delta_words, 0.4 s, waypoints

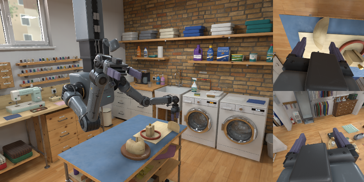R -34 110 724, 60 21 -77, -77 -10 -63, 94. L 391 757 1858, -1 100 -1, -70 -1 -71, 80. Base. Camera 903, -1 23 97, 100 3 0

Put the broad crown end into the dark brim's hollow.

R down 8 tipaway 0 L right 1 down 7 away 1 tipaway 0 B500500500
